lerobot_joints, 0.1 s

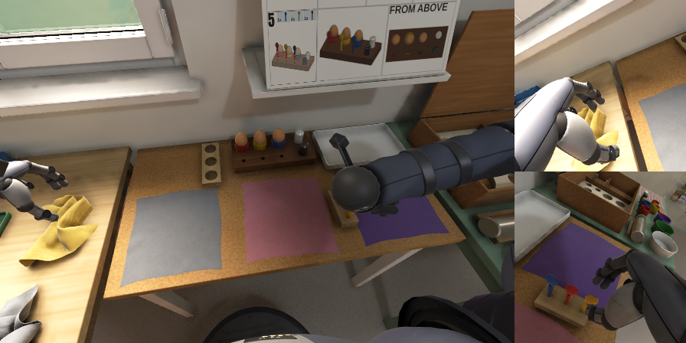R joints 94 57 -120 142 -126 112 1, 363 -313 127, 26 -5 -96, 2 -100 5, 30, tips 15 24 124, 24 69 125, 7 69 125, -10 40 66, -21 39 59. L joints 79 95 -80 133 65 -58 59, 430 350 213, 3 -17 -98, -98 -17 0, 65, tips 15 -7 124, 24 -87 125, 6 -87 125, -10 -40 66, -21 -39 59. Torso joints 664. Base. Head -10 52. Camera 124 -13 608, 61 -11 -79, -17 -98 0
{"right_j1.pos": 94.0, "right_j2.pos": 57.2, "right_j3.pos": -120.1, "right_j4.pos": 142.1, "right_j5.pos": -126.1, "right_j6.pos": 111.8, "right_j7.pos": 0.5, "right_grip.pos": 32, "right_thumb_x.pos": 15.0, "right_thumb_y.pos": 23.7, "right_thumb_z.pos": 124.2, "right_index_x.pos": 23.5, "right_index_y.pos": 68.6, "right_index_z.pos": 125.0, "right_middle_x.pos": 6.6, "right_middle_y.pos": 69.4, "right_middle_z.pos": 125.0, "right_ring_x.pos": -9.9, "right_ring_y.pos": 40.0, "right_ring_z.pos": 65.7, "right_little_x.pos": -21.2, "right_little_y.pos": 39.3, "right_little_z.pos": 59.2, "left_j1.pos": 79.2, "left_j2.pos": 95.0, "left_j3.pos": -80.2, "left_j4.pos": 133.0, "left_j5.pos": 65.5, "left_j6.pos": -58.4, "left_j7.pos": 58.8, "left_grip.pos": 68, "left_thumb_x.pos": 15.2, "left_thumb_y.pos": -6.6, "left_thumb_z.pos": 124.4, "left_index_x.pos": 23.5, "left_index_y.pos": -86.9, "left_index_z.pos": 125.3, "left_middle_x.pos": 5.9, "left_middle_y.pos": -86.8, "left_middle_z.pos": 125.3, "left_ring_x.pos": -9.8, "left_ring_y.pos": -40.0, "left_ring_z.pos": 65.8, "left_little_x.pos": -21.0, "left_little_y.pos": -38.7, "left_little_z.pos": 59.3, "t1.pos": 663.8, "forward.pos": 0.0, "left.pos": 0.0, "turn_left.pos": 0.0, "pan.pos": -10.0, "tilt.pos": 52.0}

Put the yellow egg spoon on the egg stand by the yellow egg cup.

{"right_j1.pos": 92.4, "right_j2.pos": 56.8, "right_j3.pos": -121.1, "right_j4.pos": 141.2, "right_j5.pos": -128.0, "right_j6.pos": 110.9, "right_j7.pos": 1.0, "right_grip.pos": 27, "right_thumb_x.pos": 15.0, "right_thumb_y.pos": 27.7, "right_thumb_z.pos": 124.2, "right_index_x.pos": 23.5, "right_index_y.pos": 66.6, "right_index_z.pos": 125.0, "right_middle_x.pos": 6.6, "right_middle_y.pos": 67.4, "right_middle_z.pos": 125.0, "right_ring_x.pos": -9.9, "right_ring_y.pos": 41.0, "right_ring_z.pos": 65.7, "right_little_x.pos": -21.2, "right_little_y.pos": 38.3, "right_little_z.pos": 59.4, "left_j1.pos": 79.2, "left_j2.pos": 95.0, "left_j3.pos": -80.2, "left_j4.pos": 133.0, "left_j5.pos": 65.4, "left_j6.pos": -58.4, "left_j7.pos": 58.8, "left_grip.pos": 68, "left_thumb_x.pos": 15.3, "left_thumb_y.pos": -5.9, "left_thumb_z.pos": 124.7, "left_index_x.pos": 23.5, "left_index_y.pos": -86.6, "left_index_z.pos": 125.2, "left_middle_x.pos": 5.9, "left_middle_y.pos": -86.9, "left_middle_z.pos": 125.4, "left_ring_x.pos": -9.9, "left_ring_y.pos": -40.1, "left_ring_z.pos": 65.8, "left_little_x.pos": -20.7, "left_little_y.pos": -38.7, "left_little_z.pos": 59.3, "t1.pos": 664.0, "forward.pos": 0.0, "left.pos": 0.0, "turn_left.pos": 0.0, "pan.pos": -10.0, "tilt.pos": 52.0}
